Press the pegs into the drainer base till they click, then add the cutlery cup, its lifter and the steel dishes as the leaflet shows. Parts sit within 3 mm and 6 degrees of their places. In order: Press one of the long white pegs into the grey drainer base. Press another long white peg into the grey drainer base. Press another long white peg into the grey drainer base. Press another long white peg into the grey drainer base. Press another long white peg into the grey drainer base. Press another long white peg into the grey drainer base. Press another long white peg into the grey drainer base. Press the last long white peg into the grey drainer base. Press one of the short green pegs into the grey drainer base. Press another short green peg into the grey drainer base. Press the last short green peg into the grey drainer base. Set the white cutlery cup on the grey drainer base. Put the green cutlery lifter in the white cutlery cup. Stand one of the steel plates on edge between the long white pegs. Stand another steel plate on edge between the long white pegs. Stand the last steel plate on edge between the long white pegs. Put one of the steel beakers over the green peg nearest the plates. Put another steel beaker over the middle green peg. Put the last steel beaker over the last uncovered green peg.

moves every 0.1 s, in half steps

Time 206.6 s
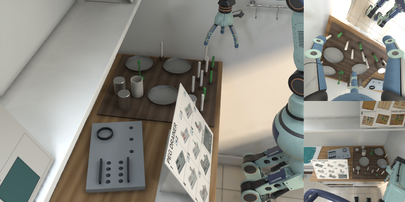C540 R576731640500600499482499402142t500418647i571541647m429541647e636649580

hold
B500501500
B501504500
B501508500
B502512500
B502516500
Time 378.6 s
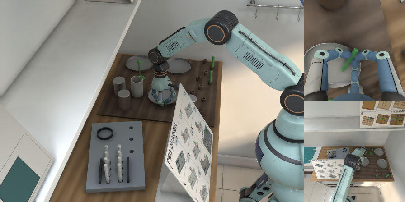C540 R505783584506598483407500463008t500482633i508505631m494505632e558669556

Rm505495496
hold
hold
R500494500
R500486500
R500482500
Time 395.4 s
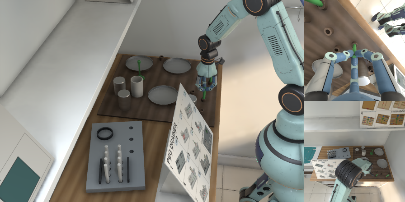C540 R554767593500600500507500400005t500489645i509505644m491506644e588638550

R496468498
R482464492
R462472485
R437480476
R418484466
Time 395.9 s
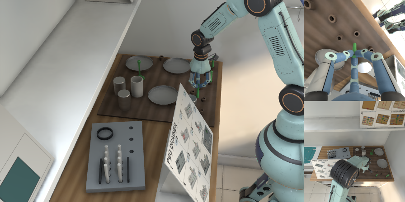C540 R543759589500600501507501400005t500489645i508505644m491506644e588636545

R409484456
R405486452
R405488446
R409492442
R415494436
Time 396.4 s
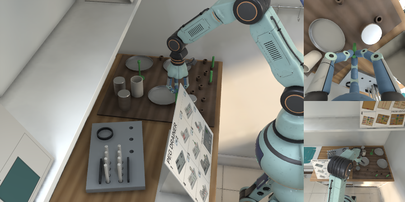C540 R518756574501600501507501400005t500489645i508505644m491506644e578640540

R417494429
R422494423
R427498420
R430498415
R436500412
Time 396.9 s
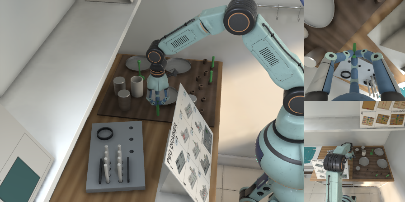C540 R497755552501600501507501400005t500489645i508505644m491506644e568645531

R441500411
R442502409
R442504407499500501500
R444508405t500526482i471484476m530481474
R448510407
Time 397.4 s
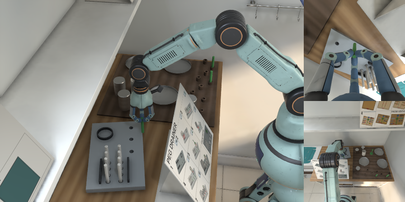C540 R482756526500600501507501400005t500489645i508505644m491506644e559652521

R450512410
R457514420
R465514435
R477516456
R490518480
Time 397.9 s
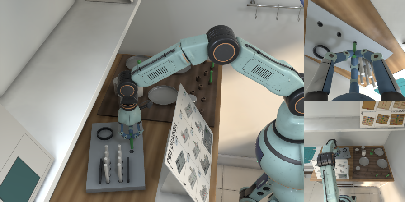C540 R472760509500600501507501400005t500489645i508505644m491505644e551661512

R497512494499500501500
R500504500
hold
hold
R501506501500500503500
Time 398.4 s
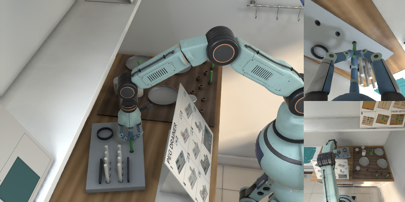C540 R472761508499600500507500400005t500489645i508505644m491505644e551661512

R501512501
R501512501501500501500
R500512500
R499510499
R500510500
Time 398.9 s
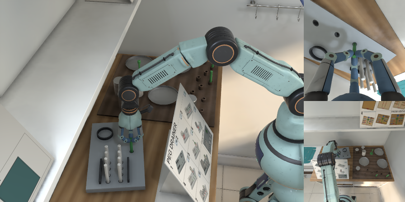C540 R472764509498600501507501400005t500489645i508505644m491505644e550662512

hold
hold
hold
R500510500
R500518500i472484477m529480474
R500522500
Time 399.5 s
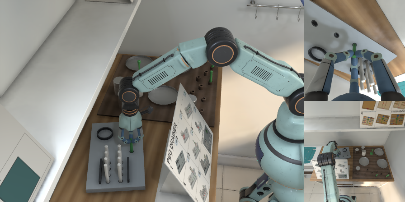C540 R472766509498600501507501400005t500489645i508505644m490505644e550662512

R500524500
R500528500
R500528500
Rt500525483i471483474m531483473
hold
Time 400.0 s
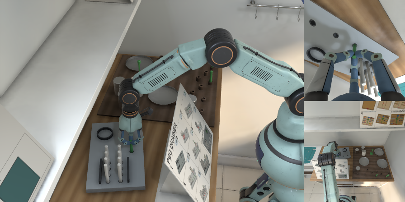C540 R472768509497600501506501400005t500490644i508505643m491506644e549663511

hold
R501516501t500513493i484490490m517490489
R501510501t500500501i499500500m500499500
R500508500t500498500i502501500m498501500
R500504500t500496500i503502500m497502500
R500502500t500489500i510505501m491505501
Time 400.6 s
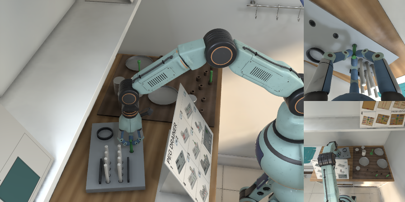C540 R472768509498600501506501400012t500486645i510507644m487507644e549663512

R500496500t500485500i514507502m488507501
R500484500t500489501i512506502m490506501
R503470503m495503501
R509462519t500499501i502501501m498501501
R517462539500502500500i501500501
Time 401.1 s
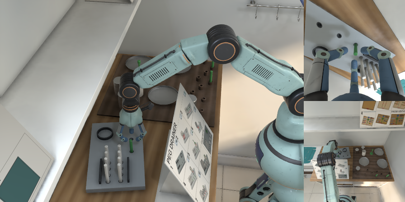C540 R473761511498600501506501400038t500473646i523513646m477513646e551660512

R527464562500504500500
R536468581500504500500
R542474591500504500500
R547480593500506500500
R549486593499506499500
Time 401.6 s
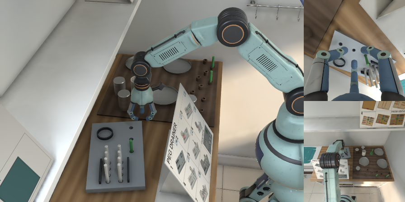C540 R484754534497600500501500400038t500473646i523513647m477513646e560650522

R551490589500504497500
R554492589501504499500
R555494588501504499500
R561498588501506499500
R561500585501506499500
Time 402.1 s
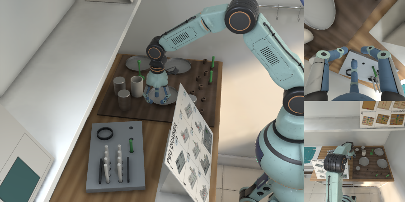C540 R500753559498600500497500400038t500473646i523513647m477513646e569644532

R564500585500504497500
R564502582500504497500
R567502582501504499500
R570500580501504499500
R573502577501504499500
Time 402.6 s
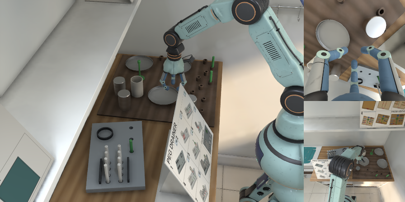C540 R518753581499600500493500400038t500473646i523513647m477513646e577640541

R573504577501504499500
R571504576501504499500
R574504576500506497500
R577506573
R577508573501504499500
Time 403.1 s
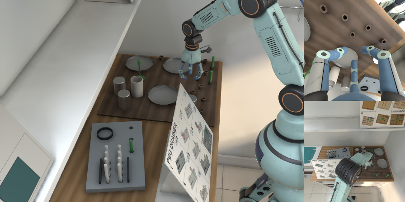C540 R538754602499600500489500401038t500473646i523513647m477513646e585639550

R575508570501504499500
R577510570501504499500
R577512570501504499500
R572514564501504499500
R564514555
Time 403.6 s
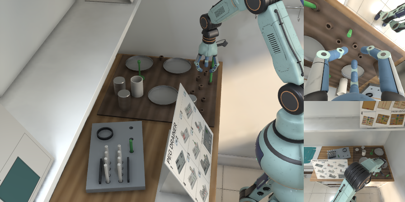C540 R559757620499600500485500401038t500473646i523513647m477513646e592641559

R552512545500502500500
R534514529
R519516515501502499500
R507510507
hold
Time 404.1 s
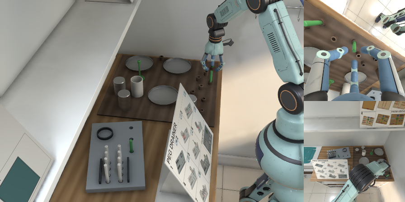C540 R565760626500600500484500401038t500473646i523513647m477513646e594643565

hold
hold
R499512499t500511500i490494500m510495500
R499522499
R500526500t500512500i489494500m510494500
R500526500t500503499i496498498m504498498
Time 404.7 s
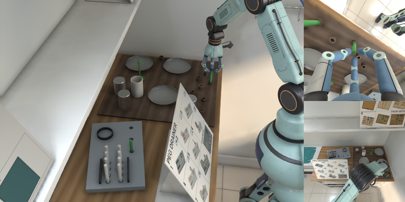C540 R565764626500600500484500401018t500484646i515508647m485509647e593645566

R500524500t500512494i484491491m515491491
R500518500t500504500i496498500m504498500
R500510500t500500502i501501502m498501502
Rt500507497i491495495m509495495
Rt500518488i477486481m523486482
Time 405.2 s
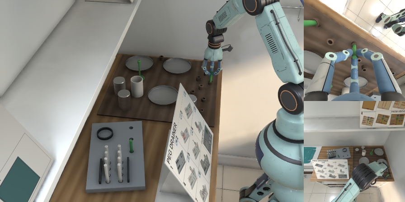C540 R565768626500600500484500401009t500487646i510506646m489507646e593647568

Rt500522484i472484475m528483476
Rt500520486i474485478m526484478
Rt500522485i472484476m528483476
Rt500523485i472484476m529483475
hold
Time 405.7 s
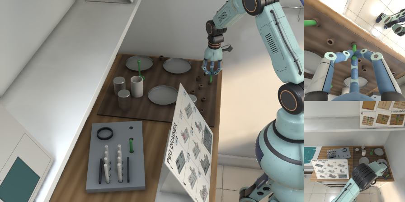C540 R565768626500600500484500401005t500489644i508505644m491506644e593647568

R500498500
R500482500
R499466499
R493458493500498500500
R484458482499496499500
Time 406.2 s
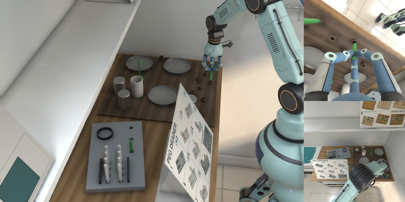C540 R564761625500600501485501401005t500489644i509505644m491506644e594644565

R465466462499496499500
R446476444500496500500
R434484430500496500500
R429488424499496501500
R426494421499496501500
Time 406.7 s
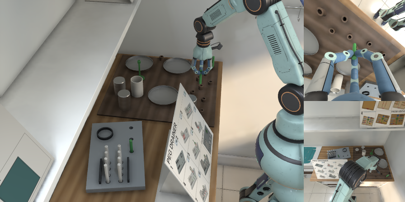C540 R548755608500600501489501401005t500489644i509505644m491506644e590639554

R424496423499496501500
R426498421499496501500
R426498421499496501500
R425498420499496501500
R426498421500496500500i472485476m528482475
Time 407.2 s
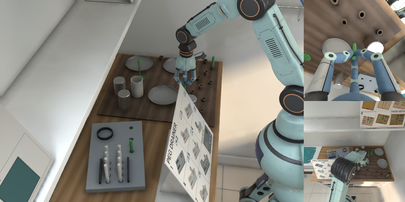C540 R527755586500600501493501400005t500489644i509505644m491506644e582639544

R426498421500494500500
R427498423499494501500
R427500423
R426500421499496501500
R426498421499494501500
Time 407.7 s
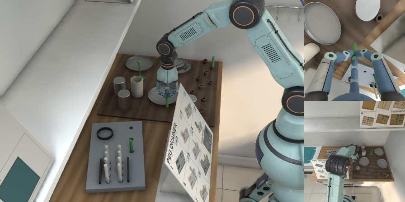C540 R507754564500600501498501400005t500489644i508505644m491506644e573642536

R427498423
R427498423499496501500
R427500423499496501500
R424500423499496501500
R427502423499496501500
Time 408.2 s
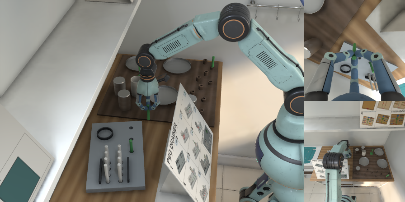C540 R487754543500600501501501400005t500489644i508505644m491506644e562649528

R427506423499496501500
R431512427499496501500
R442520439499496501500
R456526451500494503500
R476528473
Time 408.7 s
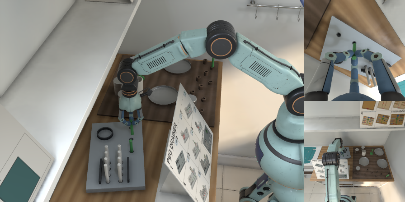C540 R471759526500600501506501400005t500489644i508505644m491506644e551661520

R490526492500498500500
R500516500
hold
hold
R501508501501500504500
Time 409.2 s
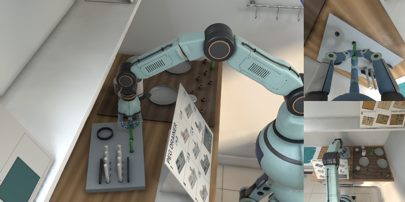C540 R471762526500600501506501400005t500489644i508505644m491506644e550663520

R501516504501500507500t500523484i472486476m528481474
R503516503
R500514500
R497512500
R500512500
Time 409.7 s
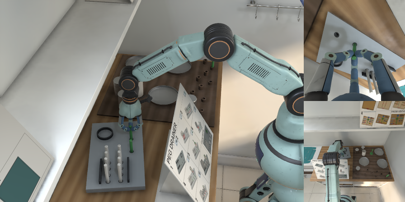C540 R471766526497600501506501400005t500489644i508505643m490506644e550663520

hold
hold
R500504500
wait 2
R500510500
R500518500
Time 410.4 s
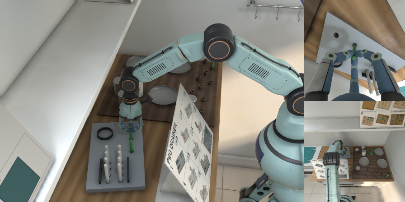C540 R471767526497600501506501400005t500489644i508505643m490506644e549663520

R500522500
R500524500
R500528500
R500528500i473486478
Ri472484476m529484476
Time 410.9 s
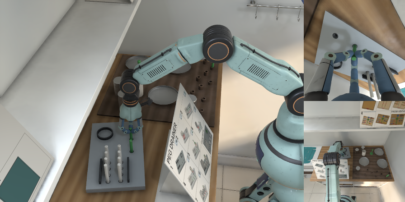C540 R471769526496600501506501400005t500489644i508505643m490505643e548665520

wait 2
R500518500t500512493i485491490m516491490
R500510500t500499500i499500500m500499500
R500508500t500498500i501501500m498501500
R500504500t500496500i503502500m497502500
Rt500490501i510506501m491505501
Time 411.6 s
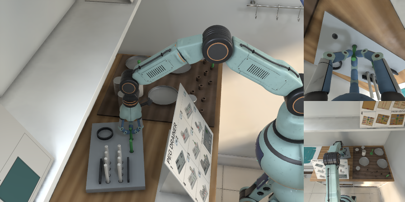C540 R471770526497600501506501400010t500486644i510506643m488507644e549665520

R500494500t500486502i514508503m489507502
R500482500t500490502
R501466501i507504502
R511456512500504500500t500499501m498501501
R523456528500506500500t500499501m499500501
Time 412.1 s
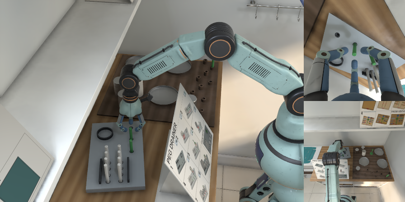C540 R472763527497600501505501400037t500474646i523513646m477514646e551661520

R540462553499506499500
R556474573499506499500
R563484584501506499500
R564492585501506499500
R565494587500506497500
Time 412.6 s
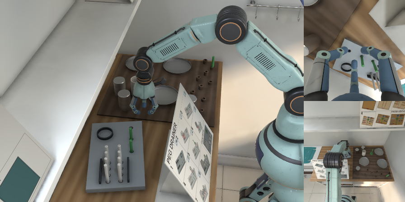C540 R486757546497600501499501400038t500473647i523513646m477513646e561650529

R568496587499506499500
R568498587500506500500
R565498587501506499500
R565496587500506497500
R565496587500506497500
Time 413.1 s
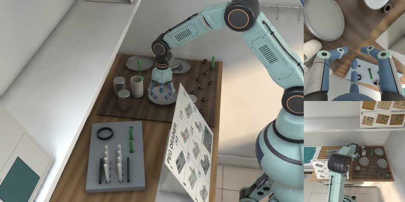C540 R505756570498600500494500400038t500473647i523513646m477513646e571644538

R565498587501506499500
R565498584501506499500
R565498584501506499500
R564498585501506499500
R565498587500506497500
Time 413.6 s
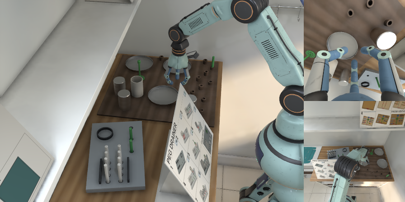C540 R523755594498600500488500401038t500473647i523513646m477513646e579643548

R567498588500506497500
R565496587501506499500
R567496585501508499500
R567498585501508499500
R564498585501506499500
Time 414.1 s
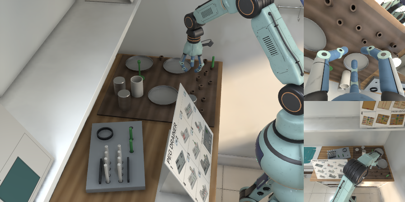C540 R541754618499600500481500402038t500473647i523513646m477513646e585644559

R565498587501506499500
R565498587501506499500
R567498585501506499500
R567500585500504500500
R565504584500504500500
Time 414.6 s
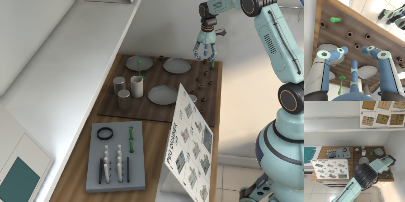C540 R559753642499600500477500403038t500473647i523513646m477513646e592650572

R563510584501506499500
R555518572501508499500
R540524553501506499500
R524526532501504499500
R508524512501504499500
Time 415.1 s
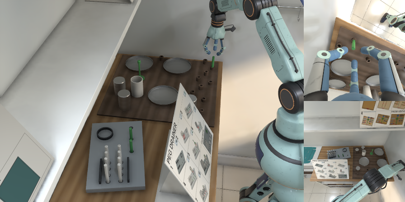C540 R572758659500600500472500404038t500473647i523513646m477513646e597660583

R503516500
hold
R500500500500500500500
hold
hold
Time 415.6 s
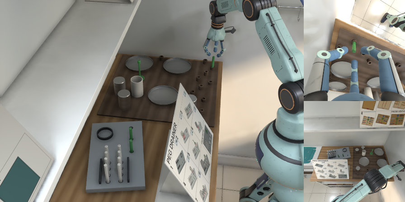C540 R572760659500600500470500404038t500473647i523513646m477513646e597661584

R499512501t500507500i496498501m505497500
R499522501t500513500i491495501m510494500
R499526501t500513500i490494500m510494500
R499526501i489493500m510494500
R499524501t500506500i495497500m505497500
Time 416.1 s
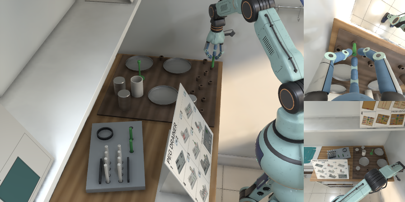C540 R572766659500600500470500404015t500486647i514508647m486508647e596664586

R500518500i495497500m504498500
R499510499t500506497i494496496m506496496
Rt500510494i487493492m513493492
hold
Rt500508496i490495494m510495494
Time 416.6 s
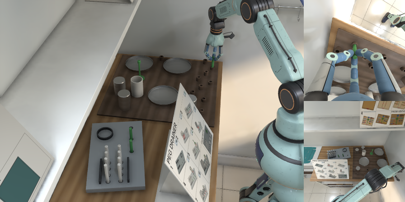C540 R572768659500600500470500404007t500490646i510506646m490506646e596665586

Rt500510495i487493492m513493492
Rt500511495i485492491m514492491
Rt500511494i485492490m515492491
hold
R500498500i485492491
R500482500
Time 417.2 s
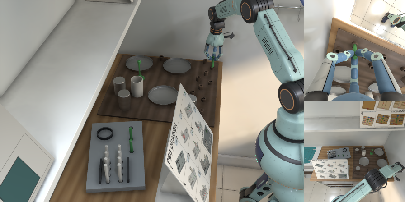C540 R572768659500600500470500404006t500490646i510506646m490506646e596665586

R500464500
R495458491500498500500
R483458481500494500500
R462466459500492500500
R444474438500492500500
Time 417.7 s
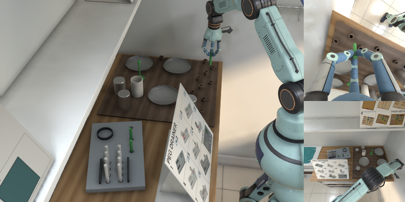C540 R566757652500600501475500403006t500490646i510506646m490506646e595658581

R433482423500494500500
R429490422500494500500
R426494419497494500500
R425496417497494500500
R426498416499494501500
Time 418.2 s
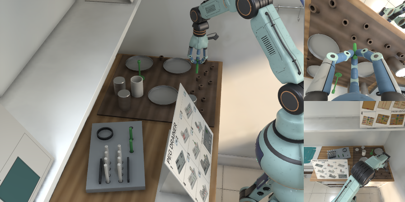C540 R546755630500600500480500402006t500490646i510506646m490506646e587650568

R429498419500494500500
R427498417500494500500
R425498417499494501500i484493490
R425498417499492501500
R429498419499492501500
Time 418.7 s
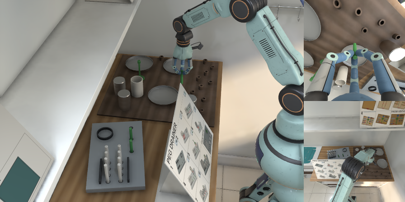C540 R526755607500600501487501401006t500491646i510506646m490506646e579647556

R427500417499494501500
R426500419499494501500t500511494m516492490
R426498419499494501500
R427498417500492500500
R427498417500492500500
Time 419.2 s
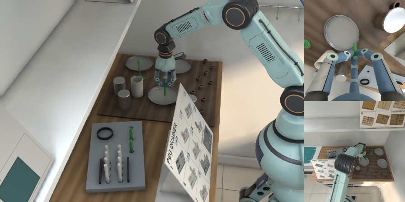C540 R506754584500600501493501400006t500491646i510506646m490506646e571648546

R427498420499494501500
R426498419499494501500
R427500417499494501500
R427500417499494501500
R429502419499494501500
